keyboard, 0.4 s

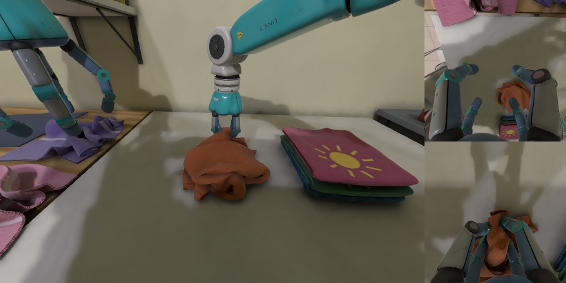R 34 219 384, 0 100 0, 66 0 -75, 8, tips 0 -8 122, 11 0 123, 0 13 121, -7 0 121. L -189 79 196, 7 100 4, -65 1 76, 73, tips 0 43 123, 44 0 124, 0 -43 123, -44 0 124. Base. Head 5 31. Camera 259, 0 52 85, 100 0 0

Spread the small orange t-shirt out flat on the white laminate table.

R> r35 s2 i1 x8 L> x1
